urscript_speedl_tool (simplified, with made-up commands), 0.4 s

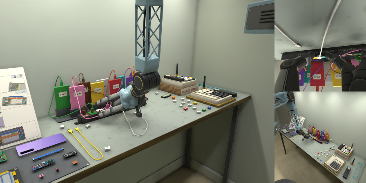R -71 371 936, -39 67 63, -89 -9 -45, 32, tips 0 -29 174, 30 124 157, 0 26 175, -30 126 155. Base. Camera 1231, 0 29 96, 100 0 0

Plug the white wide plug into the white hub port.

speedl(in_tool([0.000, 0.000, 0.000, 0.00, 0.00, 0.00]), a=5)
rq_move(208)
set_thumb([0.000, 0.012, 0.005])
set_index([0.000, 0.000, 0.000])
set_middle([0.000, -0.006, 0.005])
set_ring([0.000, 0.000, 0.000])
set_base([0.000, 0.000, 0.000])
